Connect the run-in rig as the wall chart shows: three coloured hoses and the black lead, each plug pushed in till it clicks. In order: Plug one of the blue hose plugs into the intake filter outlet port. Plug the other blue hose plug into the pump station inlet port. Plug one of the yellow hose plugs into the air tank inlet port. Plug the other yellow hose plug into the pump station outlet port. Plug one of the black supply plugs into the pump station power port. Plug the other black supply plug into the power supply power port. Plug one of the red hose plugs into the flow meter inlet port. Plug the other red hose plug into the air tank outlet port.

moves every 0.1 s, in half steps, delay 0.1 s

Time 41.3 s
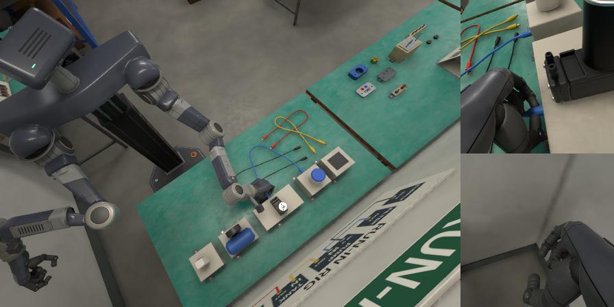C567 R319694221537593494485500401015t517526607i517568608m506543575r490541566l479539560e369675267 L516743294524594477430500429000t513464605i518442608m506455563r490457556l478458551e456704358

R576516507500506500500 L501498502500518500500t502493497i502508497
R601522512500508500500 L499498503500516500500t499501500i500499500
R616526517500508500500e572528635 L498500501500510500500t499502499i500498500
R618528520500508500500e560524646 L498500501t499503500i499497500
R613528526500510500500e540524650 Lt499504500i499496500
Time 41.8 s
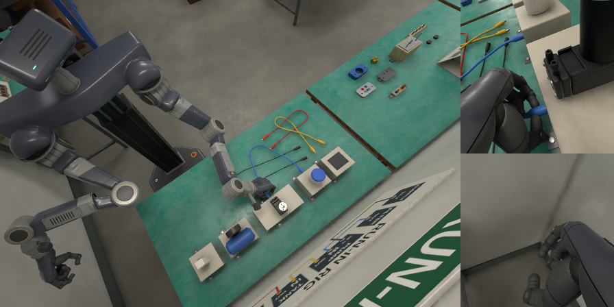C567 R341700223537593492479500402015t517526607i517568608m506543575r490541566l479539560e385681290 L516743294522594473422500438003t514465605i518440609m506455563r490457556l478458551e456707364

R609526532500510500500e521522646 L496496501t501510502i499491499m500501505r500502503l500501504
R604526541500508500500e504518642 L495488504t502507501m500502507r500503504l500501503
R600526547500508500500e491514635 L495478509500502500500t503504501i499496500m500501508r500501505l501502506
R596528553500510500500e479510627 L493468526500506500500m500501507r500501503l500500503
R595528555500510500500e472504614 L488462546498512501500t502499500i500501500m500500505l500500503
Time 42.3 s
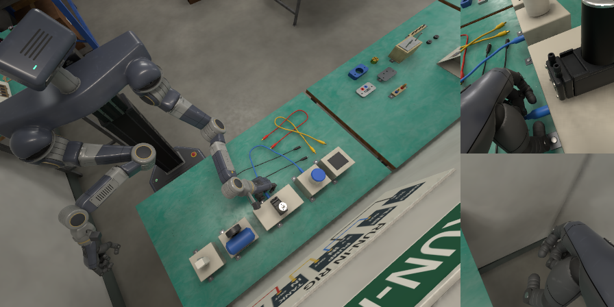C567 R371707232536593489470500404015t517526607i517568608m506543575r490541566l479539560e389686329 L516741295521594473421500439015t515474606i517432608m506456569r490459560l478460554e456707365

R595528555500508500500e467500597 L485462566498518501500r500500502l500500502
R594528553502508499500 L483464578499522498500t501500500r500500502
R594528553501510497500 L482458576499526498500r500500502
R593528551499510498500 L484452569500528500500r500500502l501500501
R596528548500510500500 L484446562500530500500r500500502
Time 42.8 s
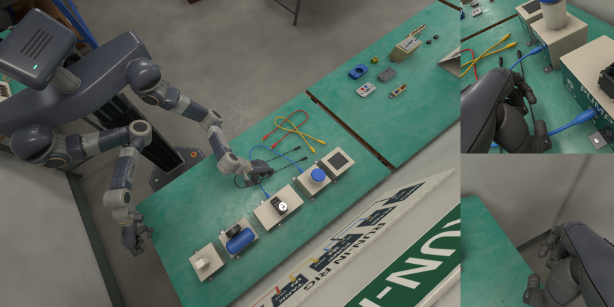C567 R394714246534593486463500407015t517526607i517568608m506543575r490541566l479539560e380687355 L512732310517594469413500451014t517474606i517433608m506457574r490459563l478460558e451714382

R597528544502510499500 L485444560500530500500r500500502e483506550
R599528543502510499500 L487442559500530500500l500501501e490500547
R600526542499510498500 L487442559498530501500r500500501e493498543
R597524539499510498500 L487442559498530501500
R589524536502510499500 L485442560500530500500
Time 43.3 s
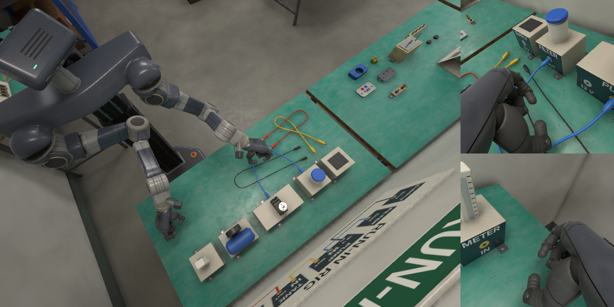C567 R425723259533593482454499411015t517526607i517568608m506543575r490541566l479539560e378687359 L508716329507593465402500480014t517474607i517433608m506457574r490460566l479461559e446716395

R568518525e521490477 L484442558500530500500
R545512517499504498500e516488485 L486444557500530500500
R521506509e508494493 L486444557500528500500
Re502500495 L486448553498526501500
L489462537498520501500
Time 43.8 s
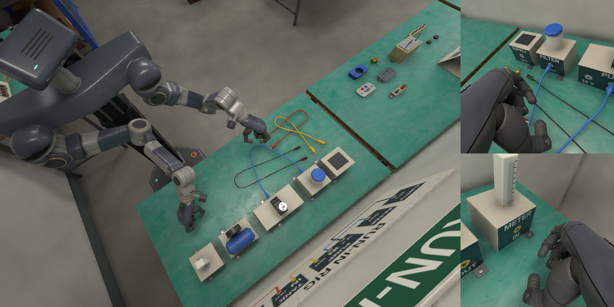C567 R441728266532593480449499414015t517526607i517568608m506543575r490541566l479539560e381685354 L504701345497593464400500508014t517474607i517433608m506457574r490460566l478461559e447712405

L492476523500512500500
L495488510500506500500
L497494503
hold
hold
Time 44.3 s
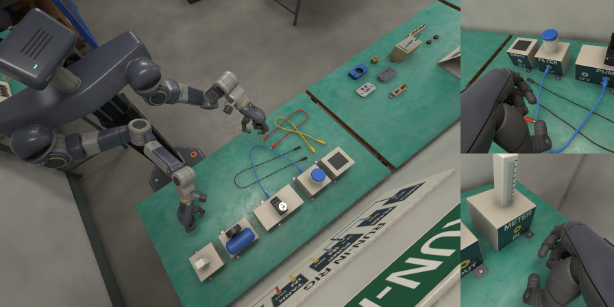C567 R441728266532593481449500414015t517526607i517568608m506543575r490541566l479539560e381685354 L503695350493593464402500519014t517474607i517433608m506457574r490460566l478461559e449709409

hold
hold
hold
R496498500 L495500498
hold
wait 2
